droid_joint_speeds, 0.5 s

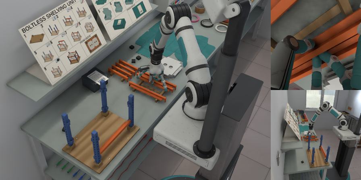R joints 37 50 102 1 28 51, 478 -314 46, 0 0 -100, 3 -100 0, 13, tips 0 -17 147, 100 -32 140, 7 12 144, -6 12 144, -99 -32 140. Torso joints 824. Base. Camera -269 981 1417, 40 -59 -70, -82 -57 1

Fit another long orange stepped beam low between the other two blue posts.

[0.00, -0.10, 0.04, 0.00, 0.06, 0.00, 1.00, 0.000, 0.000, 0.000, -0.010, 0.003, 0.005, 0.000, 0.000, 0.000, 0.000, 0.000, 0.000, 0.010, 0.003, 0.006, 0.000, 0.000, 0.000, 0.000]
